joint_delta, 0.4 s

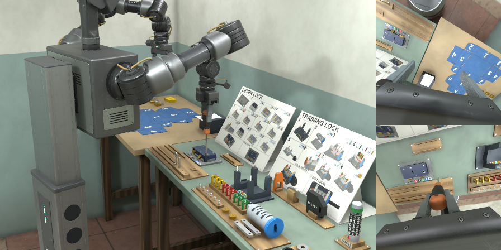R joints 112 14 -113 104 -68 17 11, 496 -108 1026, -1 0 -100, -19 -98 0, 31. L joints 130 28 -127 90 -75 35 145, 560 292 1160, 0 0 -100, 0 100 0, 110. Torso joints 770. Base. Camera -725 -1514 1609, 59 74 -31, 78 -62 0

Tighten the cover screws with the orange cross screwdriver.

R480358469245501576347492 L500501500500500500500500 B500500500
